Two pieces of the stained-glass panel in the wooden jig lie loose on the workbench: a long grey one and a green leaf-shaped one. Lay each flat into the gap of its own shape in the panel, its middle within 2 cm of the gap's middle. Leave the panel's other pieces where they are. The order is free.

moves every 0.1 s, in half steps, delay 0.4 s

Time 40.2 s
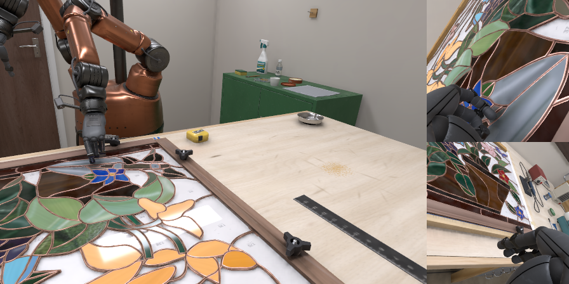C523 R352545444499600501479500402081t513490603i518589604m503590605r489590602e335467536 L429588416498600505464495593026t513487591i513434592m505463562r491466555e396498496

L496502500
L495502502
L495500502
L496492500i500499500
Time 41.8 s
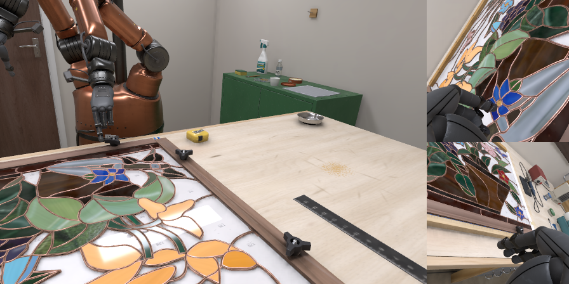C523 R351545444499600500479500402081t513490603i518589604m503590605r489590602e335467536 L428570424500600500465500594058t513510603i513414605m505463562r491466556e393486509

hold
hold
hold
hold
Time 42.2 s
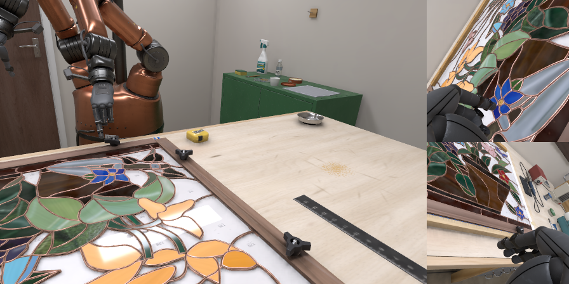C523 R352545444499600501479500402081t513490603i518589604m503590605r489590602e335467536 L428570424500600500465500594060t513511603i513412604m505463562r491466556e393486509

hold
hold
hold
hold
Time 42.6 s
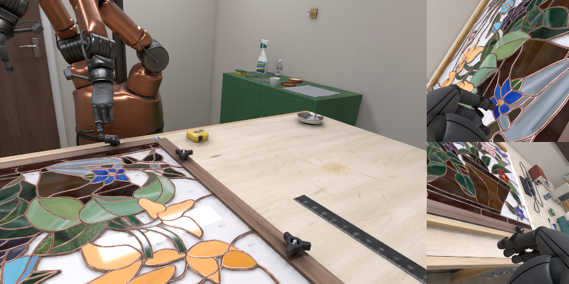C523 R352545444499600500479500402081t513490603i518589604m503590605r489590602e335467536 L428570424500600500465500594060t513510603i513412604m505463562r491466556e393486509

hold
hold
hold
hold
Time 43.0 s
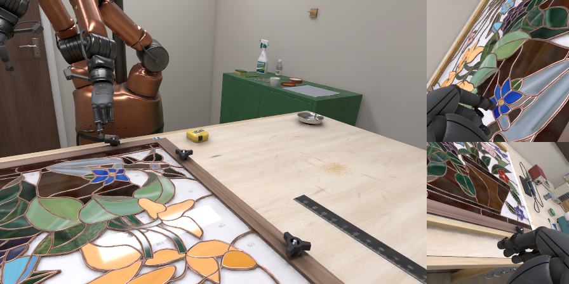C523 R352545444499600500479500402081t513490603i518589604m503590605r489590602e335467536 L428570424500600500465500594060t513510603i513412604m505463562r491466556e393486509

done
